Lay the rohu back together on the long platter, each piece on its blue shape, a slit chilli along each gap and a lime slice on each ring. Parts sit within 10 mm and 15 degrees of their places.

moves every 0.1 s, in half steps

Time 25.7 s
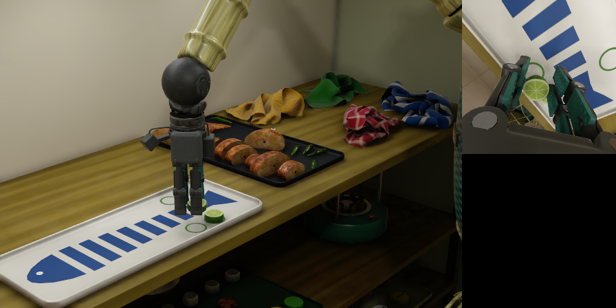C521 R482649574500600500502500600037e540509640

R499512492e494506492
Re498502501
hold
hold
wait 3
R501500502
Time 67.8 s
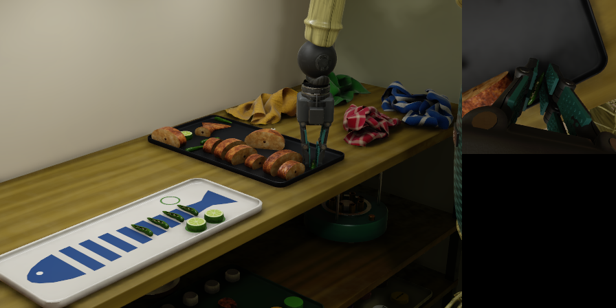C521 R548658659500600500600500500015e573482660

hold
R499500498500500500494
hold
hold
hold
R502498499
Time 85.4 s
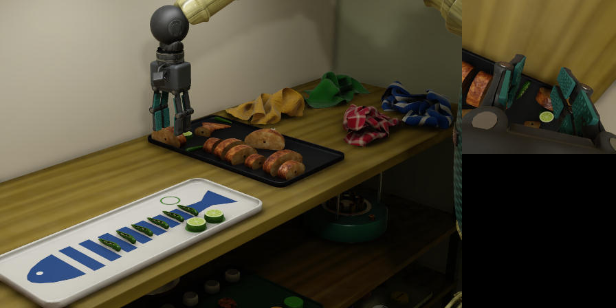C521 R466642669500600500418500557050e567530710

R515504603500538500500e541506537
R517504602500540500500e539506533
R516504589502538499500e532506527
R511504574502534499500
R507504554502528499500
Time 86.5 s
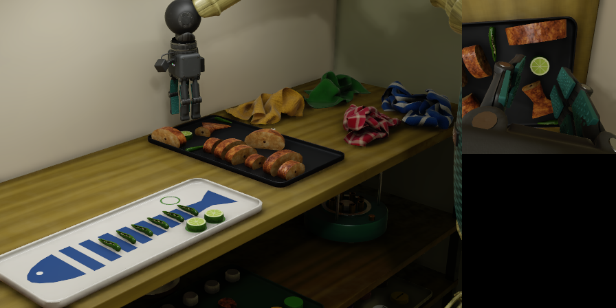C521 R471644700500600500452500588050e577532719

R500510500
R500528500
R500544500e488522503
R500552500e486528504
R500546500
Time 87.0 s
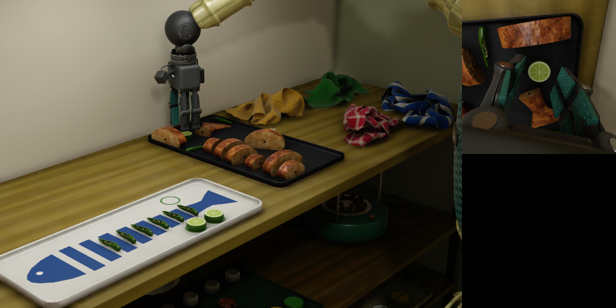C521 R471652700500600500453500588050e575536719

R499530498
R499512498
R502506499
R502504499
hold
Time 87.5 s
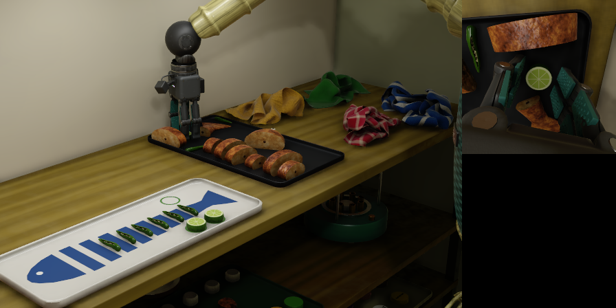C521 R471657700500600500453500588050e573538719

hold
R499498498501500502484
hold
hold
hold
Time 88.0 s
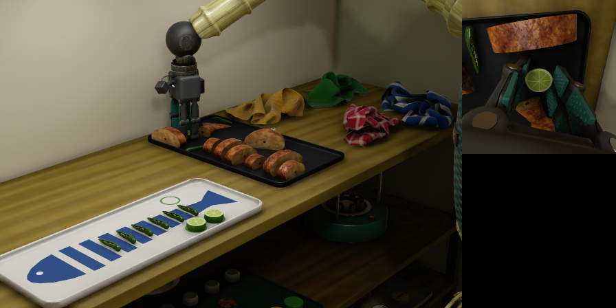C521 R471657700499600500453500588036e573538719

R502490499
R502472499
R501454497
R501442497e516480502
R500448480499502498500
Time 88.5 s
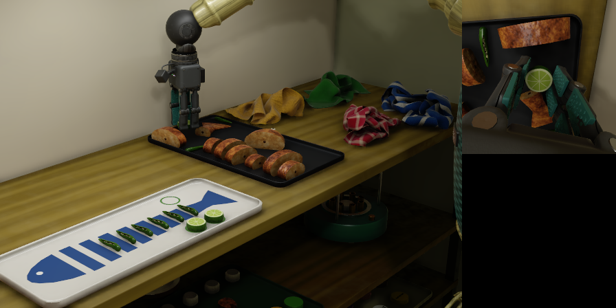C521 R471649700499600500453500588036e576534719

R500466447499506498500
R498482418502512499500
R500490402502522499500e472470462
R499492395500530500500e468472457
R500496397500532500500e464470450
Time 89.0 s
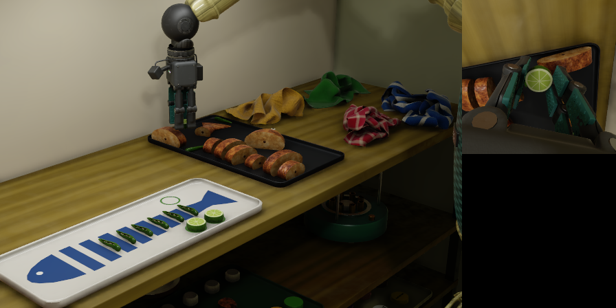C521 R471643679500600500468499595036e571526710

R500500397500532500500
R500500397499532498500
R500498397497532499500e463472442
R500500397498532501500e462476440
R499504400500532500500e462476434
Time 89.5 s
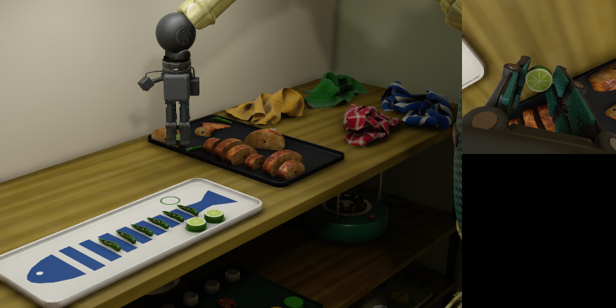C521 R470644650500600500498500600036e560517694

R500504397500532500500e461478428
R499504395500530500500e463478427
R500504397500530500500e463480422
R499508400498532501500e464484420
R499512400498532501500e466488419
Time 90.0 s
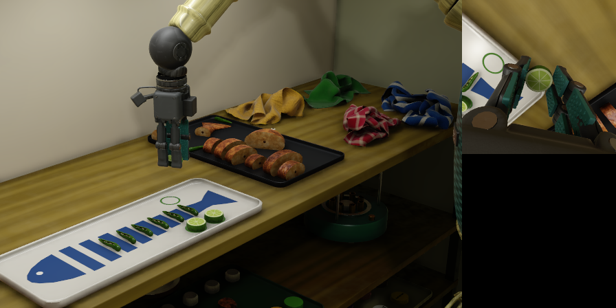C521 R470645622500600500528500596036e550511672

R498514409500532500500e469492422
R500518421500532500500
R500518445498526501500
R499518468498516501500
R499514483500508500500
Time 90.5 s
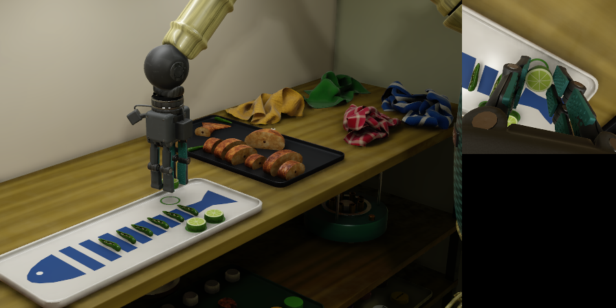C521 R470650604499600500551500586036e543510654

hold
hold
hold
R501514502
R498526501
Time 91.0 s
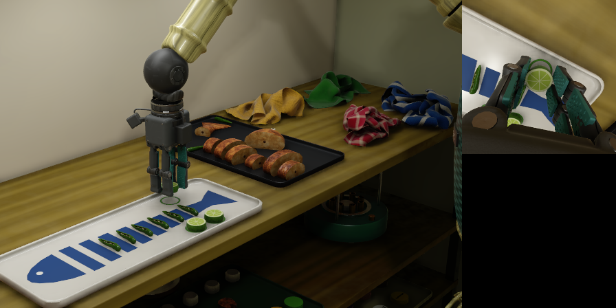C521 R470652603499600500552500585036e542511653

R498528501
R498518501
R500510500
R502506499498500501510
hold
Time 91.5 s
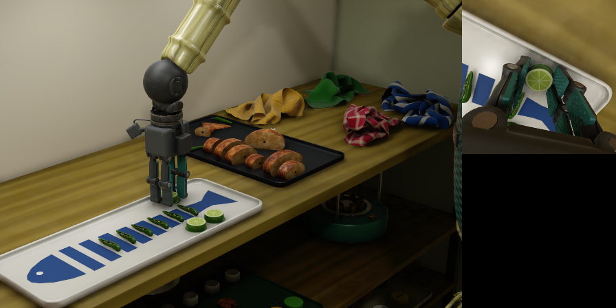C521 R470657603499600500552500585042e540513652

hold
hold
R500496500
R500480500e506494508
R502464504500496500500e514486518
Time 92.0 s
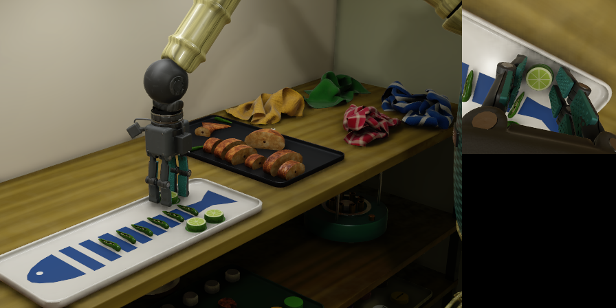C521 R470657603499600500552501585046e540513653

R506460528500484500500e522488538
R509468555500470500500e528494562
R509480575500462500500e531504578
R511486587500462500508e533510584
R512490591500462500500e536512585
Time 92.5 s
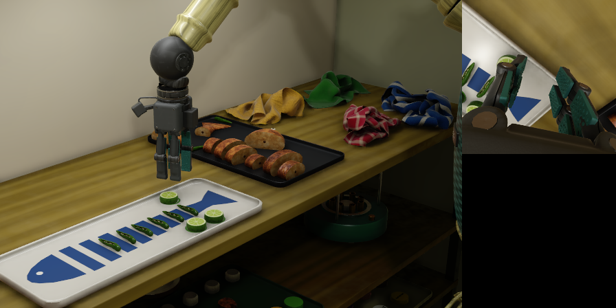C521 R472648619499600500528501596046e549512670

R512490591500462500500e537514582
R512494589500462500500e537518578
R512496589502462499500e539520577
R512496589502462499500
R513496588500462500500
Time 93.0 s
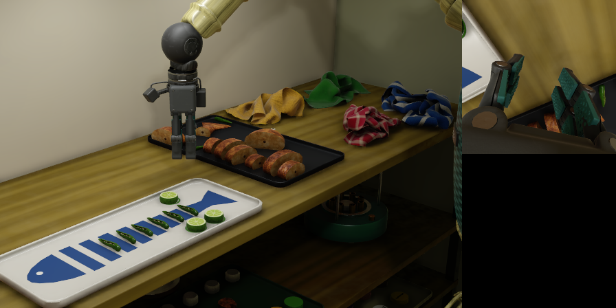C521 R475646644500600500491500600054e559517692

R513498588500462500500e546524567
R512498589502462499500e545526565
R512498589500464500500e545526561
R512498589501464502500e546526558
R513498588501462502500e546528554
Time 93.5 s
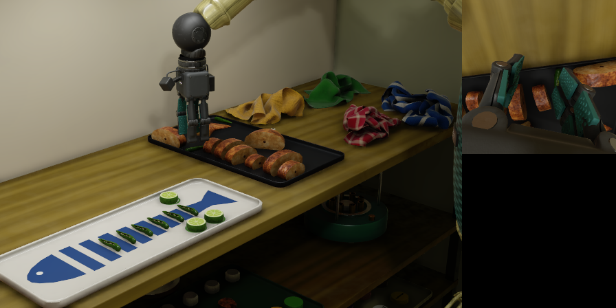C521 R478646667500600499460501591054e573524711

R513500588502462499500e544528550
R512502589502462499500e544530548
R511502592500462500500e545530546
R512502591500462500500e543530542
R513504586501462502500e541528537
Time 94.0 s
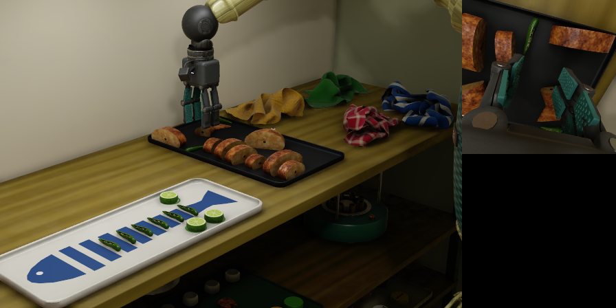C521 R482646694500600499427501568054e585533724

R511506578503462501500e536528532
R509506568503462501500
R507506550500462500500
R505506531500464500500
R501502513503478501500
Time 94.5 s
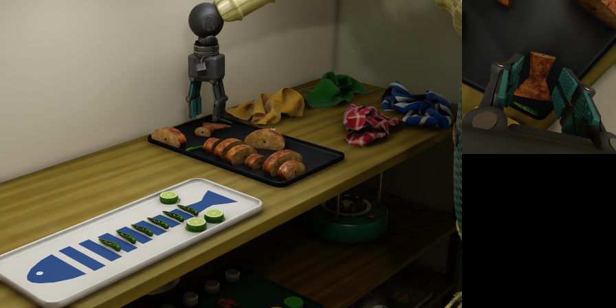C521 R484648711500600499407500538054e592539731

R501500502
hold
hold
hold
hold
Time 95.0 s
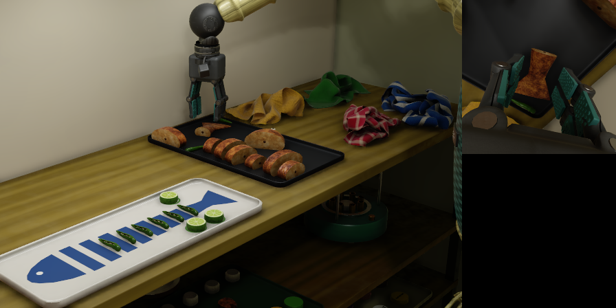C521 R484648712499600500406499535054e592539731

R498498496
hold
R501498497
hold
hold
hold
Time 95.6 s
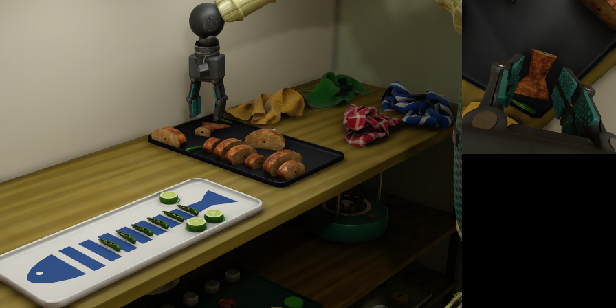C521 R484648711499600500406499535054e592539731

R499514498
R501530497
R502536499e491520504
R500532500
R500524500
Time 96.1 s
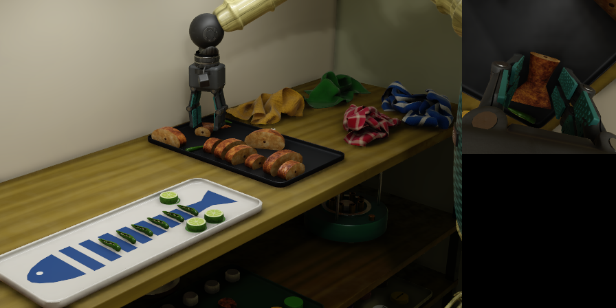C521 R484655711500600500406500535054e590542731

R499514498
R501506497
R502502499
hold
R499500498499500498482
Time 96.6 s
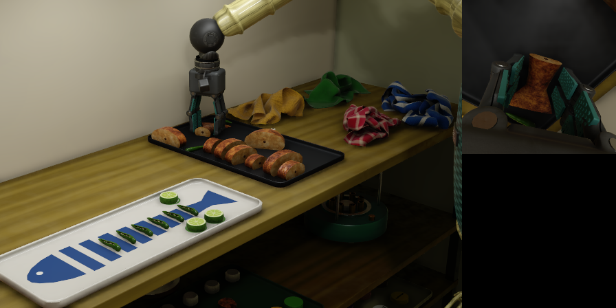C521 R484658712499600500406499535054e590543731

hold
R501500497500500500500
R502498499
R502496499
R500480500
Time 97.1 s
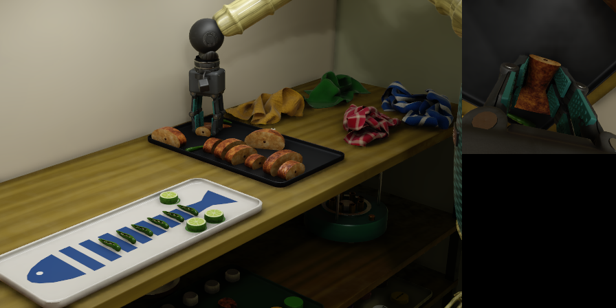C521 R484658711500600500406500535040e589543731

R499462494
R501454469
R502456440500502500500e500474489
R502468416500506500500e487472482
R501476399500508500500e474468472
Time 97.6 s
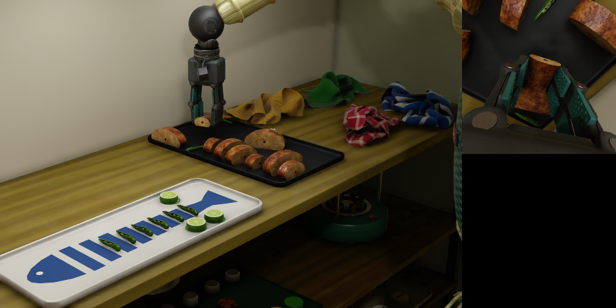C521 R485648700499600500407499537040e590536728

R502484392500510500500e467468466
R502488392499510498500e465470465
R502490392499510498500e461472463
R502492392500510500500e460472459
R503494389500510500500e458472455
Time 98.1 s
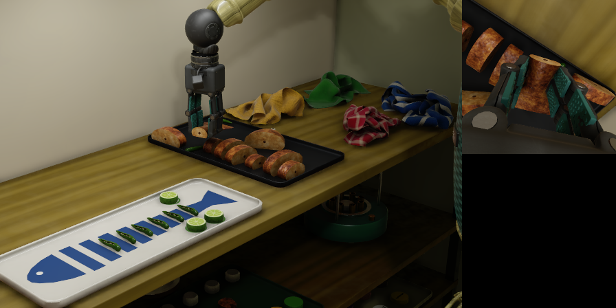C521 R485645670500600501411499546040e579528718

R503494389498510501500e455474452
R501496390498510501500e453476449
R502498392499510498500e450478443
R502500392499510498500e449480440
R501502390498510501500e450480437
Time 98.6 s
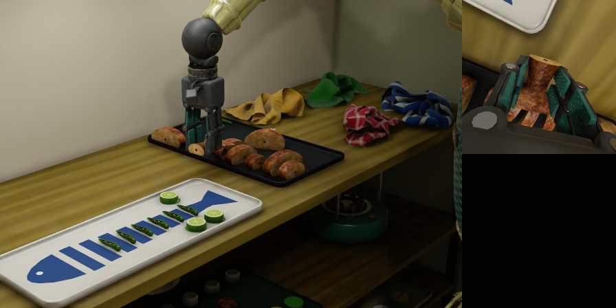C521 R485644640500600500416500554040e565521702

R504504391498510501500e450482433
R504506391500510500500e450486428
R502508392500510500500e449490426
R502510396500510500500e452494427
R501514410498510501500
